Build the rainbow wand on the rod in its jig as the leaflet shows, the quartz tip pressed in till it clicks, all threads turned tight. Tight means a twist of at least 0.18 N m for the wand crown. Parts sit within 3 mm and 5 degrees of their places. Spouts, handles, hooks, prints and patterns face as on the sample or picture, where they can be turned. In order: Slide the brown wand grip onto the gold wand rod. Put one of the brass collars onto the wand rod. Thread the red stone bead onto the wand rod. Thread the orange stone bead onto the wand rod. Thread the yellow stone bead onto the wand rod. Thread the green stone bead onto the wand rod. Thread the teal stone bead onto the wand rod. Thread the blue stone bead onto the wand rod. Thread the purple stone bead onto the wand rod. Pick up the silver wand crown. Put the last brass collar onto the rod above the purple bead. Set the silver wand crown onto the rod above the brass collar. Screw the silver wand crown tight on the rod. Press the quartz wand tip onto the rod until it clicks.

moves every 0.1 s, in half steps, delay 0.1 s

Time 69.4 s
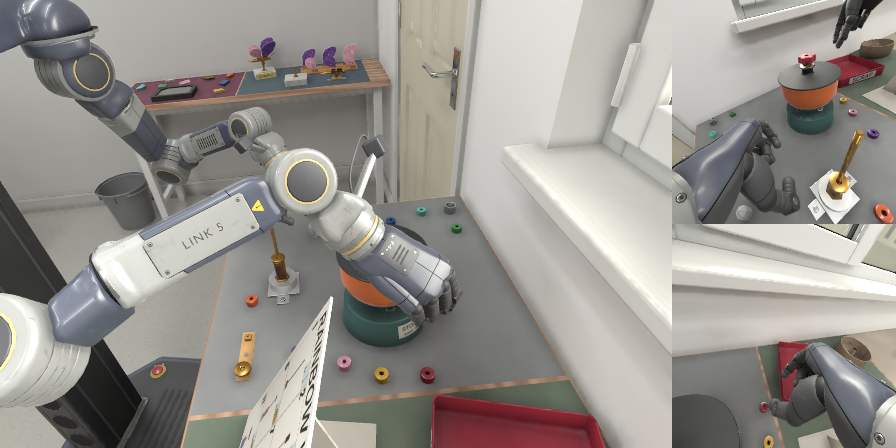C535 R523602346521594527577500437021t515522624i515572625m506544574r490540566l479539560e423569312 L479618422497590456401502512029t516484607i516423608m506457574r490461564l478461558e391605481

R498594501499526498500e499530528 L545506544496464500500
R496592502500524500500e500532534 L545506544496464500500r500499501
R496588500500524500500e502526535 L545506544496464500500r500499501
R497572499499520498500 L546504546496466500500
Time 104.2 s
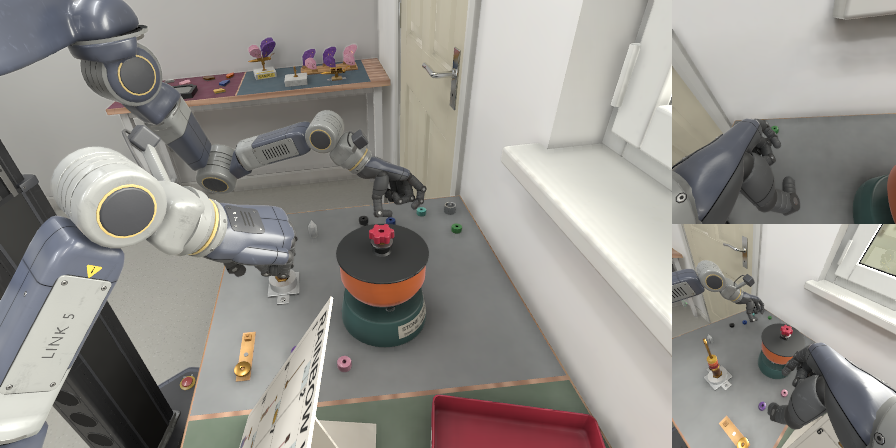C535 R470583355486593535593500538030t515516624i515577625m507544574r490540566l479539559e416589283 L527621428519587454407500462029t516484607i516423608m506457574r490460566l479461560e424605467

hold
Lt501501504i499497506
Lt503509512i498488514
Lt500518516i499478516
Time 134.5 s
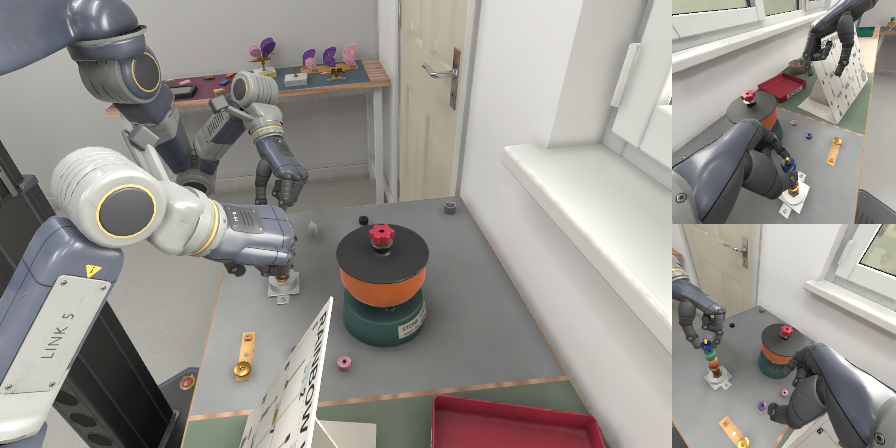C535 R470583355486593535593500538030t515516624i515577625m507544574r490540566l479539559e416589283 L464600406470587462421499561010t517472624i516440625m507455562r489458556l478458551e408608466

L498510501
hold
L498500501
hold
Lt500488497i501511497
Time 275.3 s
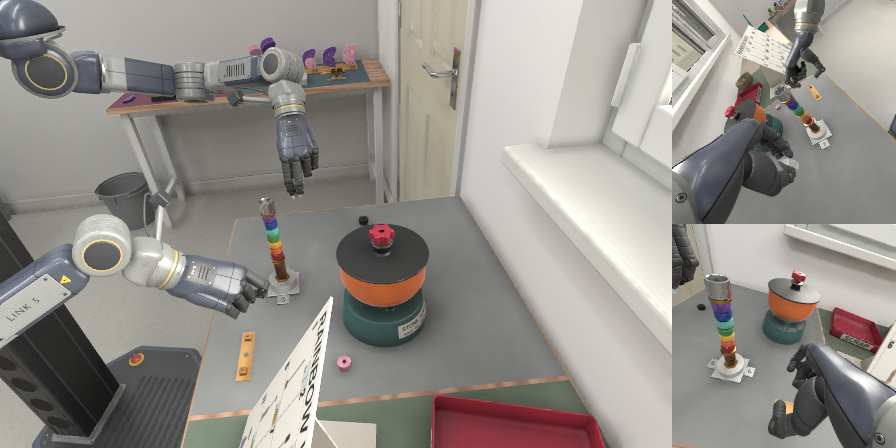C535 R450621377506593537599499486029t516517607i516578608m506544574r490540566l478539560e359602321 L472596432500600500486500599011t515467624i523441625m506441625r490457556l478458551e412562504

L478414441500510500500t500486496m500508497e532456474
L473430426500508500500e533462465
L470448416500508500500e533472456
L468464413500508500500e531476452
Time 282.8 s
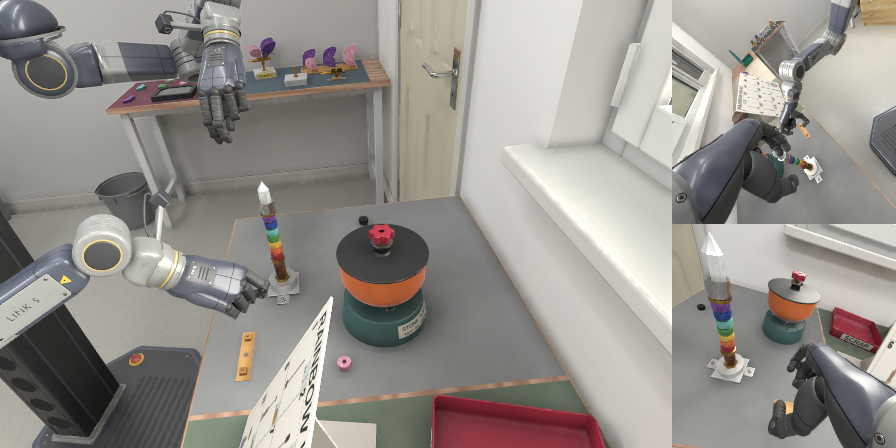C535 R450621377506593537599499486029t516517607i516578608m506544574r490540566l478539560e359602321 L448565425503600500503500600036t515478624i523428625m507427626r490460566l478461560e413551507

hold
hold
hold
hold
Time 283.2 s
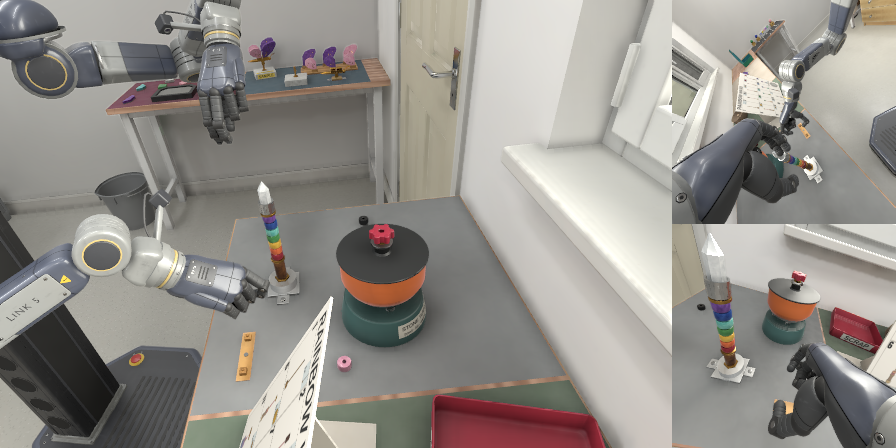C535 R450621377506593537599499486029t516517607i516578608m506544574r490540566l478539560e359602321 L448565425503600500503500600036t515478624i523428625m507427626r490460566l478461560e413551507

hold
hold
hold
hold
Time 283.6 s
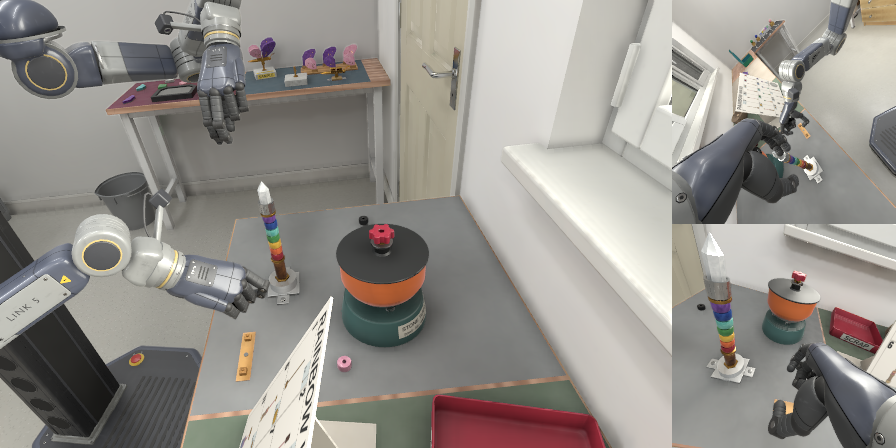C535 R450621377506593537599499486029t516517607i516578608m506544574r490540566l478539560e359602321 L448565425503600500503500600036t515478624i523428625m507427626r490460566l478461560e413551507

done
